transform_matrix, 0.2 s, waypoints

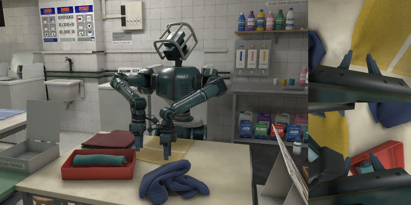R 597 -61 910, 13 3 -99, 98 12 13, 56. L 541 64 858, 0 0 -100, -100 -1 0, 42. Base. Camera 1731 385 1397, -93 -30 -22, -30 95 -2
right matrix: -0.126 0.983 0.131 0.597 0.992 0.123 0.031 -0.061 0.014 0.134 -0.991 0.910; gripper: 0.056
left matrix: 0.006 -1.000 -0.001 0.541 -1.000 -0.006 0.001 0.064 -0.001 0.001 -1.000 0.858; gripper: 0.042
base: 0.000 0.000 0.000

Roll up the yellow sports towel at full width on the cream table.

right matrix: -0.187 0.964 0.189 0.620 0.982 0.181 0.049 -0.053 0.013 0.194 -0.981 0.911
left matrix: 0.006 -1.000 -0.002 0.542 -1.000 -0.006 0.000 0.064 -0.001 0.002 -1.000 0.858
